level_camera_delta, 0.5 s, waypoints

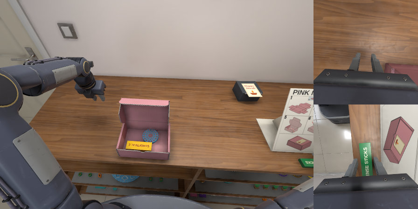R 695 637 257, -24 97 1, 3 0 100, 44. L -280 526 515, 2 97 26, 100 0 -7, 30. Base. Camera 683, 0 74 67, 100 0 0

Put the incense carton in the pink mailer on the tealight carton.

R501529500500500500500 L500500500500500500500 B500500500
